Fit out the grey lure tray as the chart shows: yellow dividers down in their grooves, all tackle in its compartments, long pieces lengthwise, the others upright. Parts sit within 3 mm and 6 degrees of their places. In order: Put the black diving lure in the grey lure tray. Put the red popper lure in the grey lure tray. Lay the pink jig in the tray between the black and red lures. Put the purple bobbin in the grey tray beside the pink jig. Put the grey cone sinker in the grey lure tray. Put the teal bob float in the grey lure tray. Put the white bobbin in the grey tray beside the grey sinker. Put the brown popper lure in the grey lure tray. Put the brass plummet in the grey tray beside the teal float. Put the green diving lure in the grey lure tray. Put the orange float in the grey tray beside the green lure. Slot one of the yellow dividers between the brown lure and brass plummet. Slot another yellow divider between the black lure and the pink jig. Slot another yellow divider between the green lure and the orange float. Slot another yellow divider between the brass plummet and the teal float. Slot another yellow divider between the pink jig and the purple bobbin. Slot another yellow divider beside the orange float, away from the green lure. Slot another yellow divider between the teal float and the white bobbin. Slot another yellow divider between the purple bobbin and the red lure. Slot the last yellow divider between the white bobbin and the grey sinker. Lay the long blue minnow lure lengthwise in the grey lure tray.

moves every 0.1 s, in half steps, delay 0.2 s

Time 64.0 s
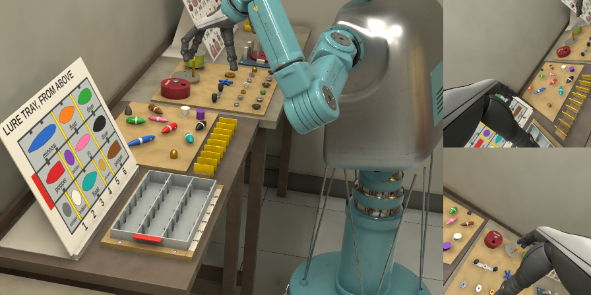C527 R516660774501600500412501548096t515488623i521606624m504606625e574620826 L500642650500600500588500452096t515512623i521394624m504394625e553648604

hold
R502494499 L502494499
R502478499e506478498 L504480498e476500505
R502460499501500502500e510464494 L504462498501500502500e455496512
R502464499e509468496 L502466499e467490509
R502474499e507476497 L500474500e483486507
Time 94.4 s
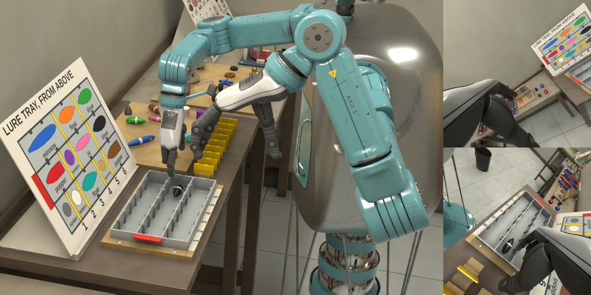C527 R482702643509593537476538411046t515505624i515589626m506543574e504647715 L513624504500600500600500500096t515512623i521394624m504394625e571637488

R486500614483516505500e587488596
R486500614483516507500e588482583
R486500614483516507500
R486500614481516508500
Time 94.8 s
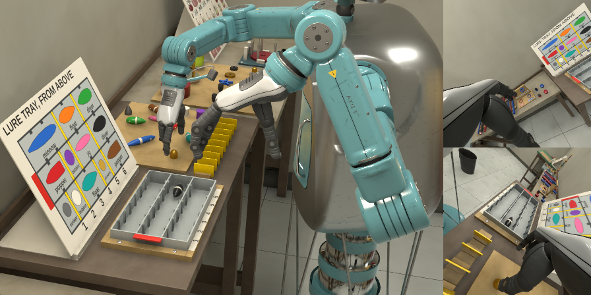C527 R479701667509597523464524410046t515505624i515589626m506543574e520646738 L513624504500600500600500500096t515512623i521394624m504394625e571637488

R484500615482516509500
R484502615484516509500
R487506611484516509500
R489514593488512507500
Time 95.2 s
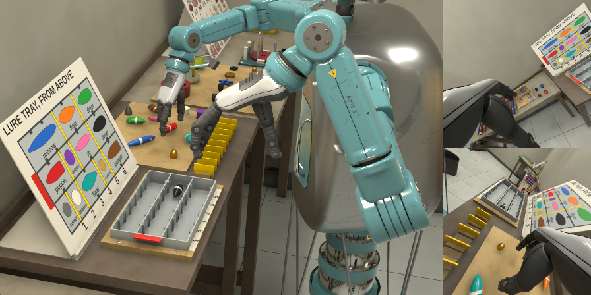C527 R476701687505599510454512412046t515505624i515589626m506543574e539641751 L513624504500600500600500500096t515512623i521394624m504394625e571637488

R491518573492508506500t500503500i500498500
R494522544497504503500t500505500i500496500
R498520520i500496500
R500512506t500502500i500499500
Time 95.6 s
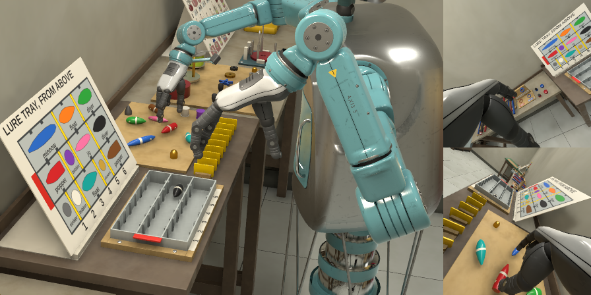C527 R473704710500600499445499417045t515505624i515588626m506543574e549638755 L513624504500600500600500500096t515512623i521394624m504394625e571637488

Rt500506500i500495500m500500498
Rt500501500i500499500m500500501
Rt500505500i500495500m500500499
Rt500498500i500501500m500500501
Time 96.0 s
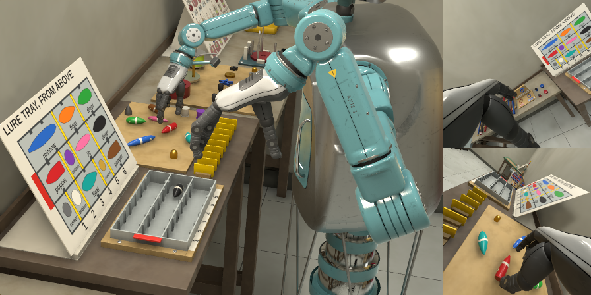C527 R473706713499600499444498417039t515510624i515584626m506543573e550639755 L513624504500600500600500500096t515512623i521394624m504394625e571637488

hold
hold
R499512498t500495500i500505500
R498522496t500494500i500506500
R498532496
